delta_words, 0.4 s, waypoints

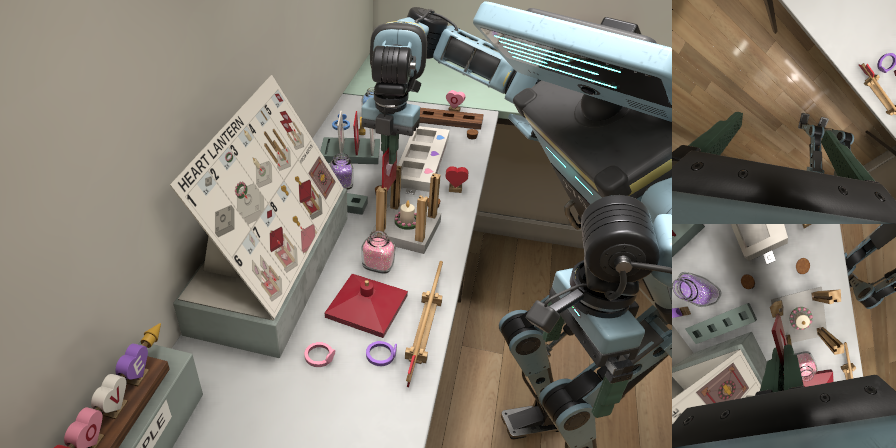R 94 696 1125, 0 100 0, 91 0 -42, 3. L 282 621 494, 0 100 0, -22 0 97, 110. Base. Camera 889, -2 61 79, 100 3 0

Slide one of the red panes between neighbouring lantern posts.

R down 58 away 1 tipaway 0 close 3 L right 0 B500500500
